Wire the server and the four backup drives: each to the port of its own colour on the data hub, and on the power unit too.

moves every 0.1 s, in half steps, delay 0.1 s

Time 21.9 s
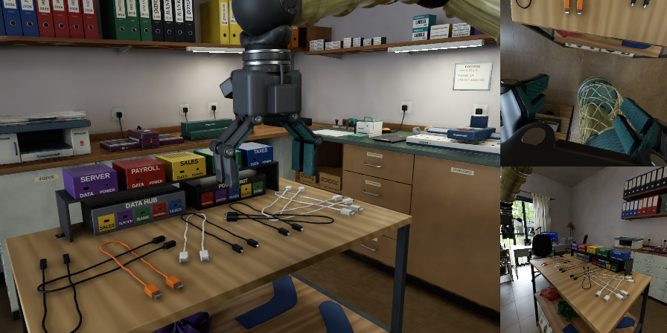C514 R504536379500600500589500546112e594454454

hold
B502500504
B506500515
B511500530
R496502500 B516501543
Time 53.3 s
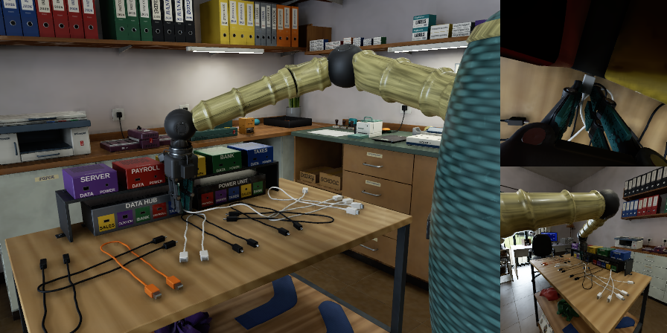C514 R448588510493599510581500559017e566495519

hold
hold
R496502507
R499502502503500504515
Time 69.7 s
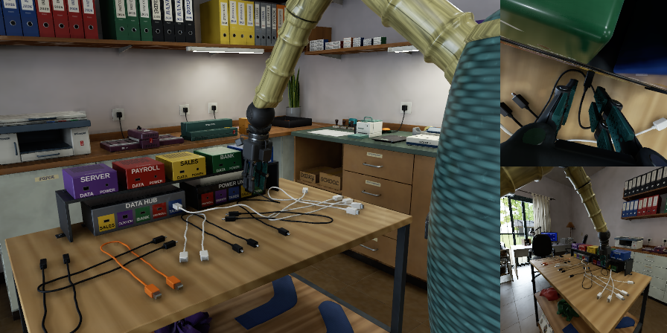C514 R502583546490599513579500561032e551437472

R484480438495450493500
R472502439493438492500
R468512439491434491500
R470512440494434490500
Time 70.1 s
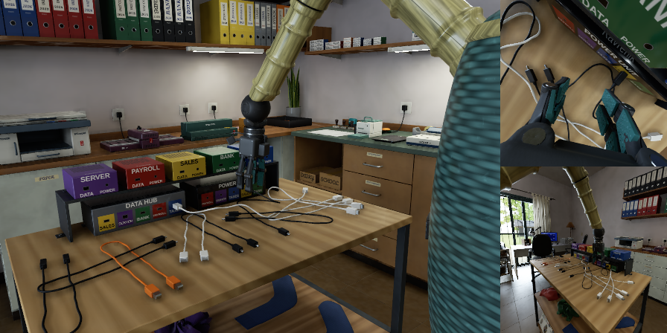C514 R498580532492600505548500588058e557432470

R470510442496438491500
R472508448496444491500
R479508461498458492500
R485506473500472496500
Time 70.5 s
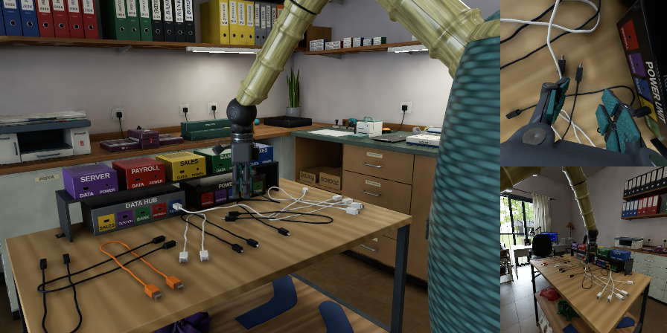C514 R491582520499600500505500600058e556434472

R493502484501486498500
R498500495500496500500
hold
hold
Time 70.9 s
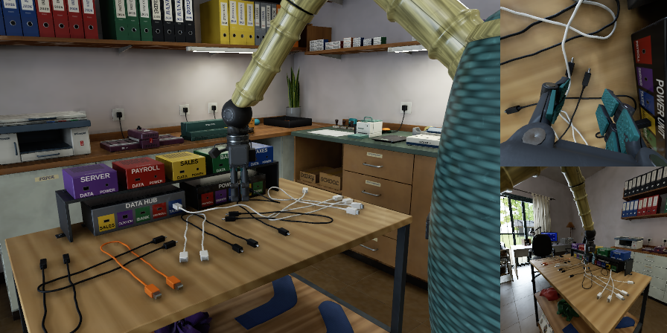C514 R490583517500600500495500600058e554434471

hold
hold
hold
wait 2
R498518499500500491469e466518488
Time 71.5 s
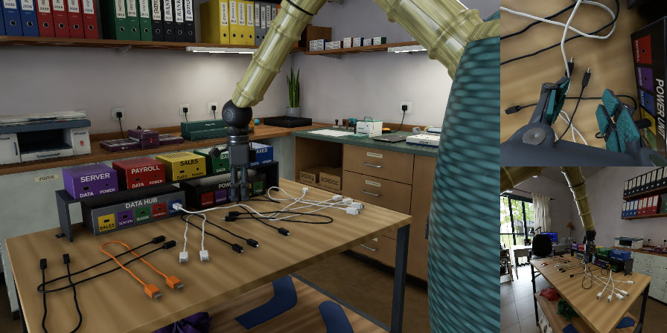C514 R490583518500600500495500600058e554434471

R497538498501498482500
R495546497500498484500
R498540499500500491500
R503534499500500496500
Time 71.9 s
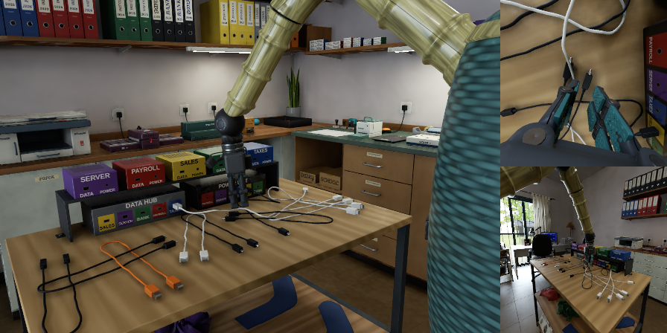C514 R489589517509600500494500600027e545440469

R500528500
R498518499
hold
R500506500502500501473
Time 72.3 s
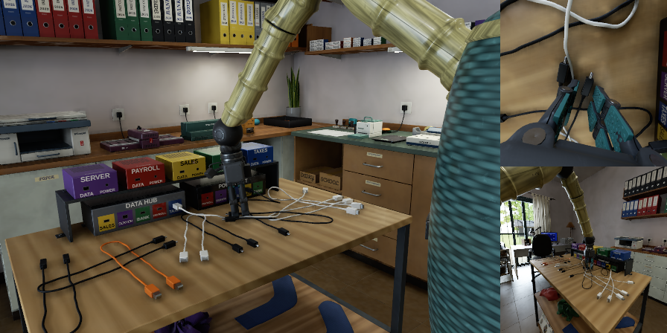C514 R490595518511599500494501600027e542444470

hold
R500504500
hold
hold
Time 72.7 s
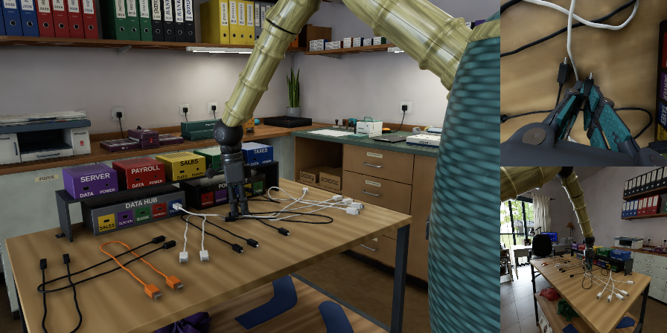C514 R489595517511599500494500600012e542444470

hold
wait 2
R501482503
R503456499
R515430485500498500500
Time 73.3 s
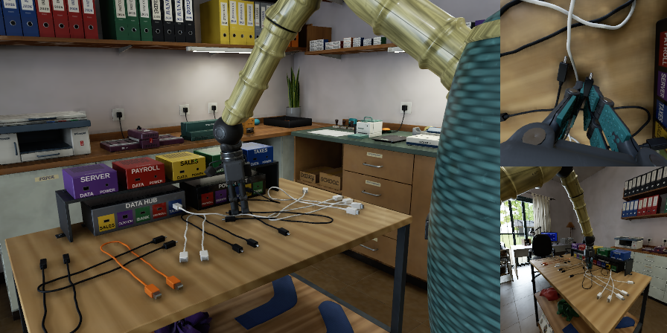C514 R490593518511599501494500600012e543443470

R534418471500494500500
R559428453499490497500
R578446438499486497500
R586456431499484497500
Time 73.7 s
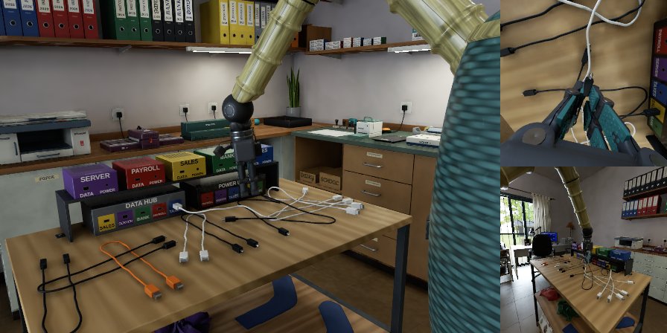C514 R499577510511599502488500599012e553430463

R588456428498484499500
R589462424498484499500
R586474420499484497500
R577494412499484497500
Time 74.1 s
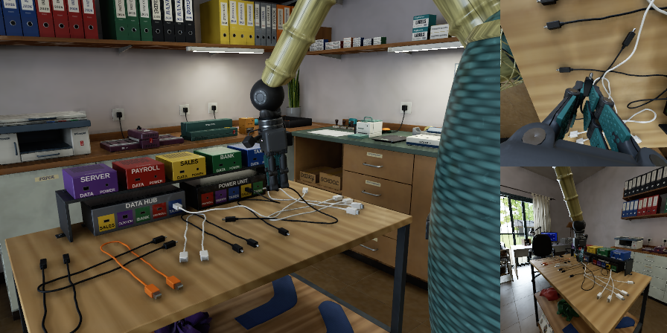C514 R519568494511599503476499597012e568415452

R569514406498482499500
R557534401498482499500
R544546401498482499500
R510554405498482499500
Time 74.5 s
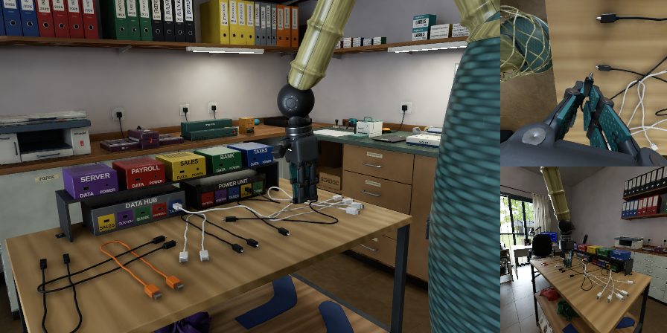C514 R533573473511599505463499593012e574409441

R474552412498484499500
R439546429498488499500
R415540448500490500500
R410538461499492502500
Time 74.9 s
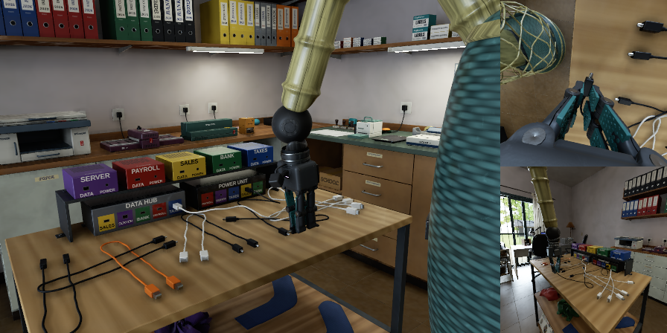C514 R525584455511599506453500588012e559413433

R417540468499492502500
R447542480
R475540491
R489524499
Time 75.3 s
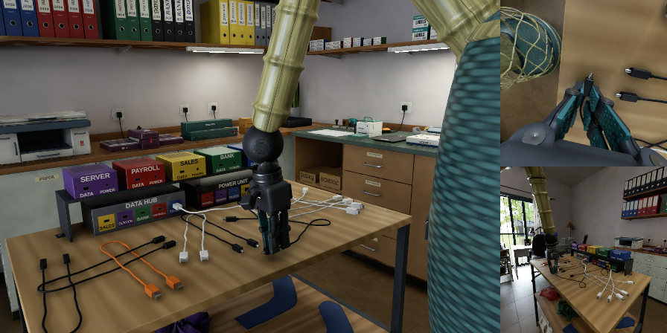C514 R511593449511599506449500586012e544422430

R497508501499500502500
R500500500
hold
R500500500500500500510
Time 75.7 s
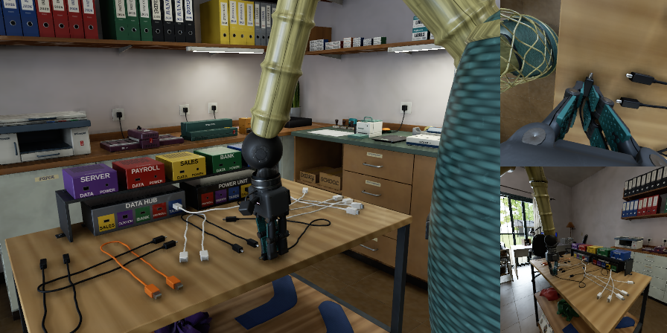C514 R510595449510599506449500586012e541424431

hold
hold
hold
R500496500
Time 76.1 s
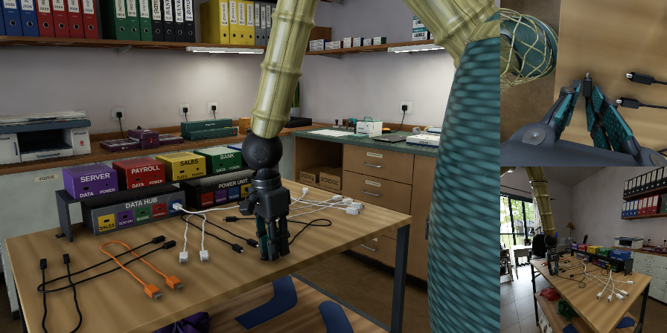C514 R510595449510599506449500586022e541424431

R500476500
R497456505e534472492
R491446525498508503500
R481448551497516505536
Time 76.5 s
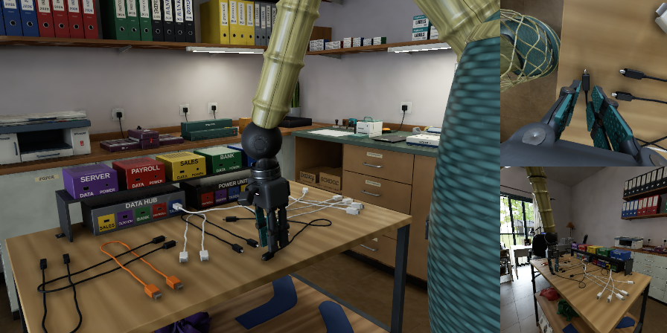C514 R510588450510599506450500586022e546421430

R471468580495522509500
R465488600494526510500
R462498605496528511500
R462500605498528512500
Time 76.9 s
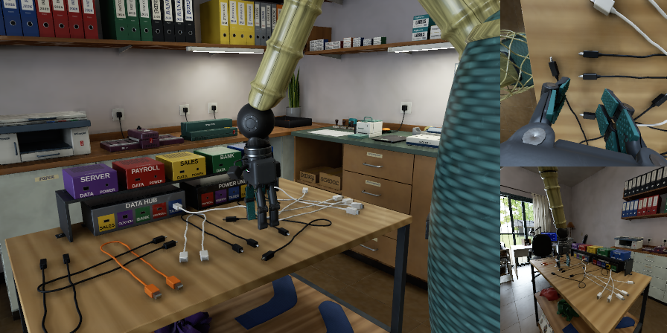C514 R503582469503600501466501594058e555419444

R462498605498528512500
R462498605499530513500
R462498600499528513500
R465498591500524512500
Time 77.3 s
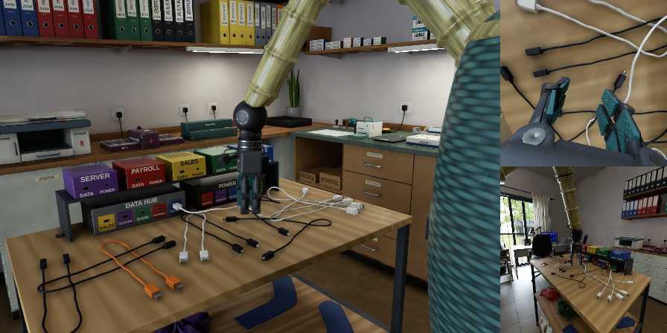C514 R495582492494600499487501599058e559425461

R474498570501520510500
R482498545501514507500
R490498522
R497500505502502501500
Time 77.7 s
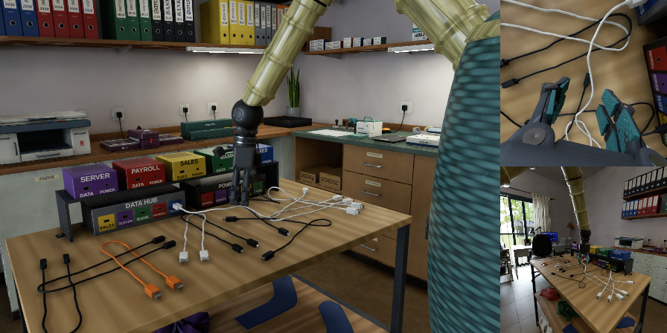C514 R490582506488599499500501600058e561429470

hold
hold
hold
hold
hold
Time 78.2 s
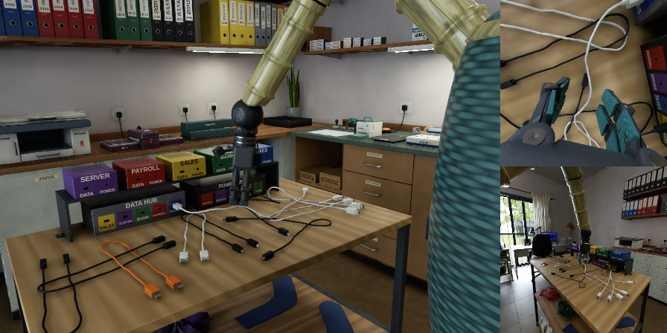C514 R490582507487599500501500600058e561429470

R498508487501498489464
R497520477500498479500
R494528474501498478500
R496532479501498482500
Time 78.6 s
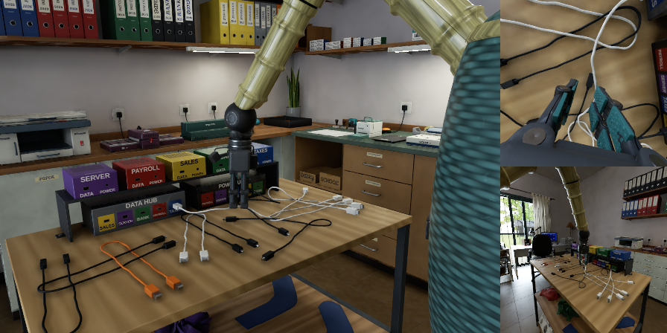C514 R489585503497600500500500600022e554431466

R500532491500498491500
R502530501
R500520512
R500508521
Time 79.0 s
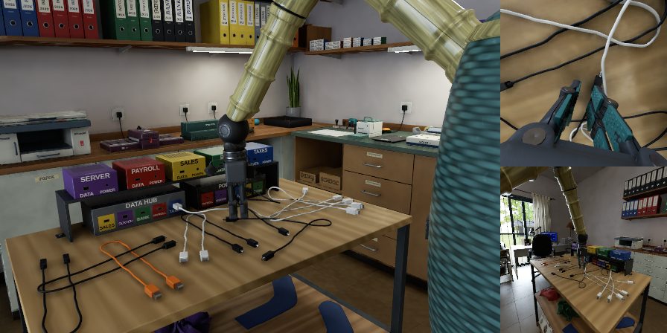C514 R489592502503600500499500600022e546436463

R502506522500500504500
R502510517500500512500
R503514511500500516500
R503516502499500518500
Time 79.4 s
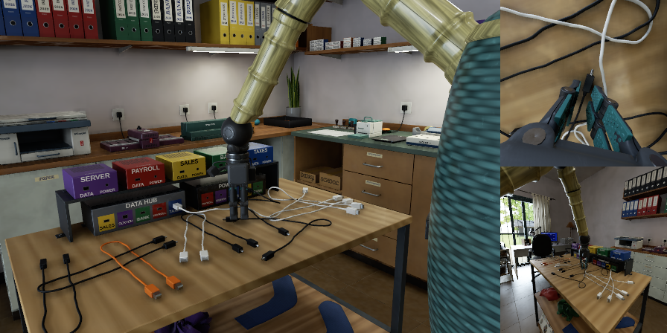C514 R489594507498600500498500600022e548437468

R503510499499500513500
hold
hold
R501500498500500500478
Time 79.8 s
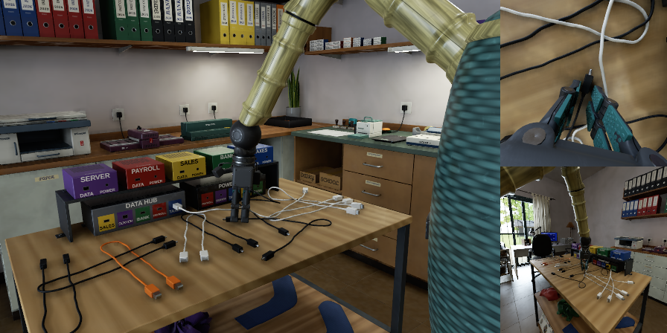C514 R490596507490599500498500600022e553438474

R501500498
hold
hold
hold
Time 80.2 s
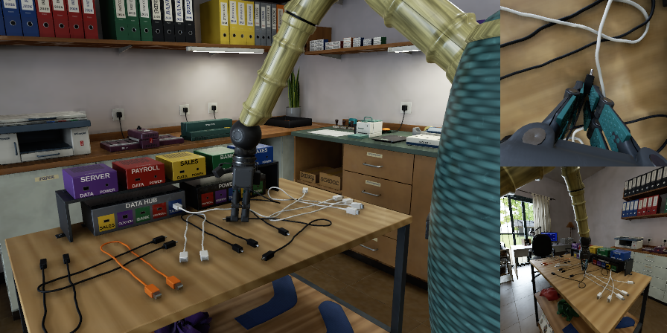C514 R490596507490599500498500600012e553438474

hold
hold
hold
R500480500
R502458501500504500500
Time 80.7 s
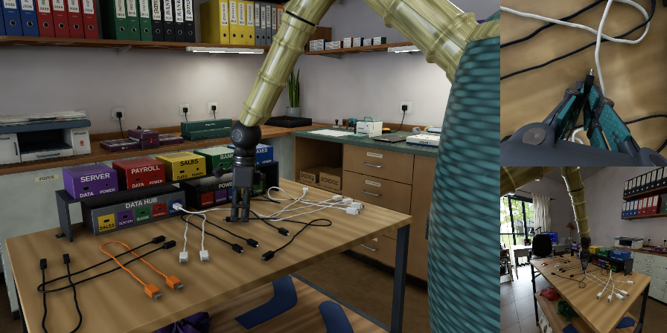C514 R490595507490600500498500600012e553438474

R505440503501516503500
R509432509502532505500
R513448521501548507500
R517472535502562508500
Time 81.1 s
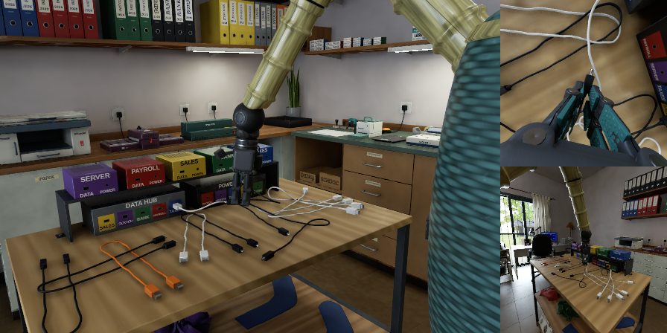C514 R491584508488599502511500599012e558430468

R521494553504568509500
R521506565505568507500
R517516572504562505500
R511522575505556503500
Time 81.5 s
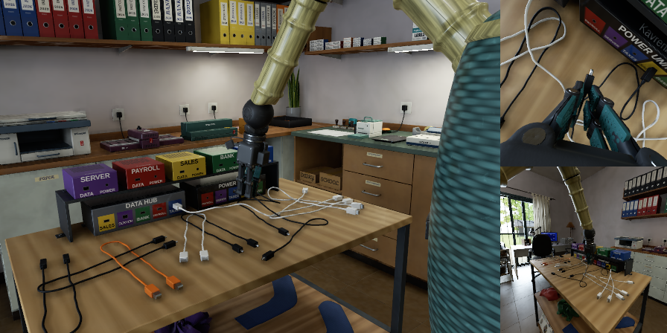C514 R496581521484598512562501578012e556428463

R499528568505540503500
R488528555503524502500e455540507
R481526542503512499500e463536509
R482520529e478528515
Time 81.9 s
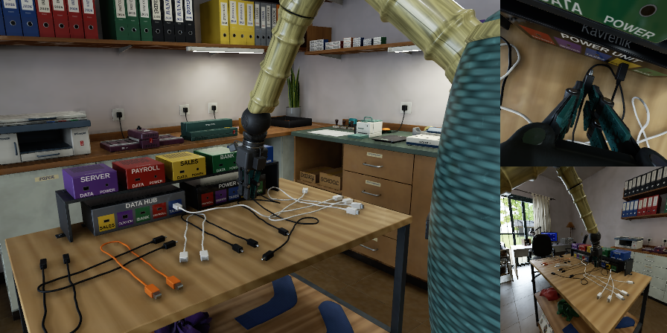C514 R495587535487598518581500559012e546435463

R488512514e490516510
Re498504503
R500498500
hold
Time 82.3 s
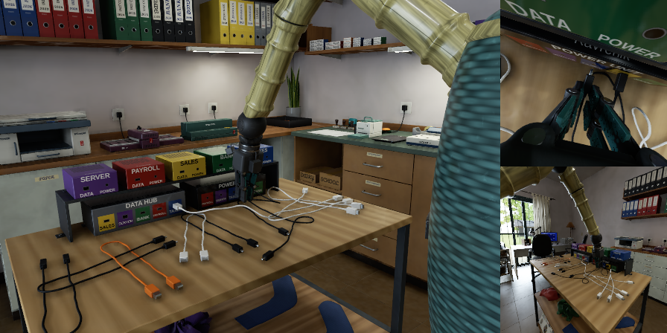C514 R493590538487597518581500558012e543439465

hold
hold
hold
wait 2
R496498503
